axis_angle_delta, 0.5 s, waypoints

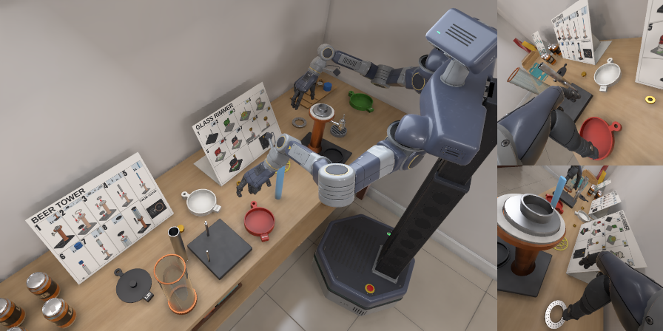R 540 -161 192, -1 0 -100, 38 92 0, 94, tips 15 -8 124, 24 101 125, 7 102 125, -10 40 66, -21 39 60. L 500 382 171, 0 0 -100, -64 -76 0, 96, tips 15 13 123, 24 -105 125, 7 -106 125, -10 -41 66, -22 -39 59. Base. Camera 133 1056 1196, 33 -56 -76, -87 -50 0

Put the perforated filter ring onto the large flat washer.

right position: 2.9 -5.9 -14.2; rotation: -0.38 -0.92 -0.03 0.9; gripper: 9.3; thumb: 0.0 0.0 0.1; index: 0.0 -0.1 0.0; middle: 0.0 0.0 0.0; ring: 0.0 0.0 0.0; little: 0.0 0.0 0.0
left position: 0.0 0.0 0.0; thumb: 0.0 0.1 0.0; index: 0.0 -0.2 -0.1; ring: 0.0 0.0 0.0; little: 0.0 0.0 0.0
base: 0.0 0.0 0.0
